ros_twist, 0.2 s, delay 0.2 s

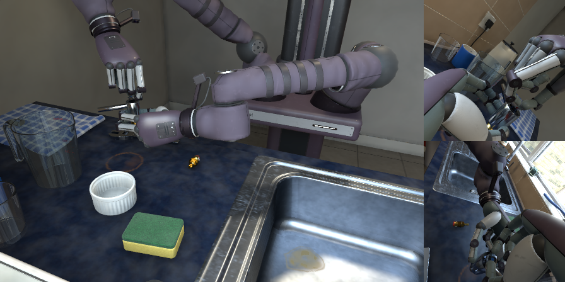R 631 -331 158, -1 1 -100, 50 87 0, 3, tips 17 27 122, 17 54 122, 7 36 70, -9 34 62, -23 34 55. L 635 -327 123, -49 -84 -23, -87 50 1, 24, tips 15 -22 139, 24 -60 141, 6 -61 140, -9 -37 58, -23 -35 52. Camera 1180 80 433, -81 -31 -50, -37 93 1

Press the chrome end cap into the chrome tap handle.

right_twist: {linear: {x: -0.002, y: 0.001, z: -0.005}, angular: {x: 0.00, y: 0.00, z: 0.00}}
right_gripper: {position: 0.000}
right_thumb: {thumb_x: 0.000, thumb_y: 0.000, thumb_z: 0.000}
right_index: {index_x: 0.000, index_y: 0.000, index_z: 0.000}
right_middle: {middle_x: 0.000, middle_y: 0.000, middle_z: 0.000}
right_ring: {ring_x: 0.000, ring_y: 0.000, ring_z: 0.000}
right_little: {little_x: 0.000, little_y: 0.000, little_z: 0.000}
left_twist: {linear: {x: 0.000, y: 0.000, z: 0.000}, angular: {x: 0.00, y: 0.00, z: 0.00}}
left_gripper: {position: 0.009}
left_thumb: {thumb_x: 0.000, thumb_y: 0.000, thumb_z: 0.000}
left_index: {index_x: 0.000, index_y: 0.000, index_z: 0.000}
left_middle: {middle_x: 0.000, middle_y: 0.000, middle_z: 0.000}
left_ring: {ring_x: 0.000, ring_y: 0.000, ring_z: 0.000}
left_little: {little_x: 0.000, little_y: 0.000, little_z: 0.000}
